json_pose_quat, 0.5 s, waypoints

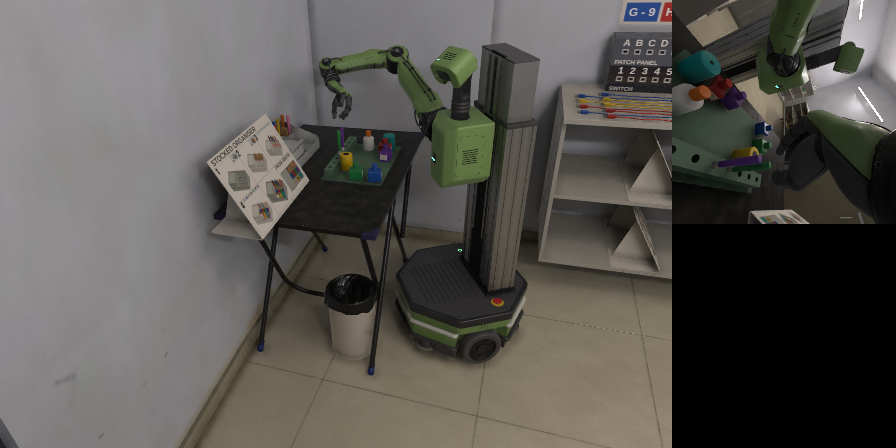R 409 -348 891, 38 50 -78, -64 75 17, 22, tips 15 28 125, 24 65 125, 6 65 125, -10 40 66. Base. Camera 773 1611 1628, -14 -84 -53, -98 20 -6
{"arm": {"position": [0.409, -0.348, 0.891], "rotation": [0.276, -0.300, 0.894, 0.188], "gripper": 0.022, "thumb": [0.015, 0.028, 0.125], "index": [0.024, 0.065, 0.125], "middle": [0.006, 0.065, 0.125], "ring": [-0.010, 0.040, 0.066]}, "base": [0.000, 0.000, 0.000]}

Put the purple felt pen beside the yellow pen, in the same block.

{"arm": {"position": [0.401, -0.341, 0.875], "rotation": [0.279, -0.330, 0.876, 0.214], "thumb": [0.014, 0.028, 0.125], "ring": [-0.010, 0.041, 0.065]}}
